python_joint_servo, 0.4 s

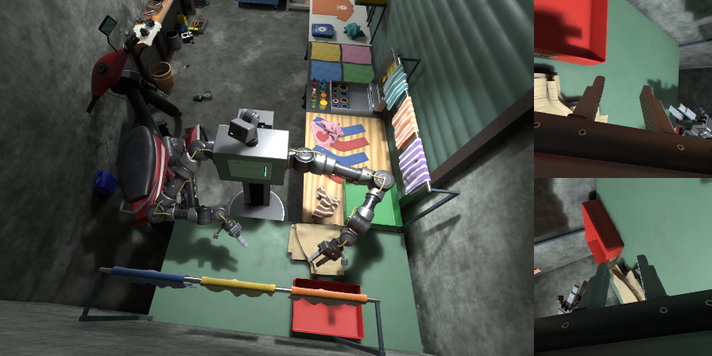R joints 59 34 -87 134 -17 -56 -11, 451 1 951, 57 67 -48, -29 -38 -88, 37. L joints 101 80 -109 116 -32 12 -49, 516 356 1014, 48 -62 -62, -16 -76 63, 47. Torso joints 734. Base. Camera 769 123 2278, -48 -3 -88, -9 100 2
right.servo_j([1.026, 0.593, -1.522, 2.330, -0.290, -0.985, -0.197])
right.gripper.move(0.037)
left.servo_j([1.754, 1.401, -1.895, 2.022, -0.550, 0.211, -0.848])
left.gripper.move(0.047)
torso.move(0.734)
base.move(0.000, 0.000, 0.000)

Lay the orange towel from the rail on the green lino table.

right.servo_j([0.811, 0.518, -1.386, 2.280, 0.026, -1.019, -0.608])
right.gripper.move(0.041)
left.servo_j([1.646, 1.481, -1.905, 2.007, -0.294, 0.224, -0.670])
base.move(0.000, 0.000, -0.001)
